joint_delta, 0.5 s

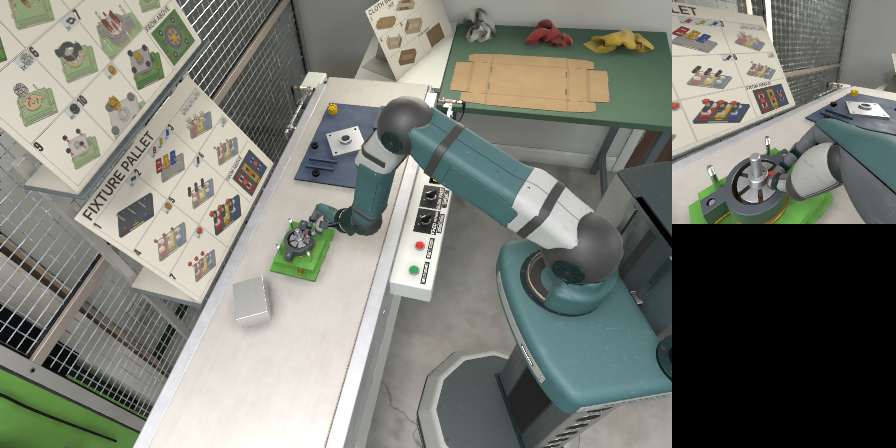R joints 45 64 104 -42 56, 522 -406 80, 67 4 -74, 6 -100 0, 0, tips 17 39 125, 17 54 126, 6 45 63. Torso joints 866. Base. Camera 425 347 1077, 1 -61 -79, -98 14 -12

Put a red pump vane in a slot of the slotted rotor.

R500470452669342501t502513496i502488495m500500500 B500500500
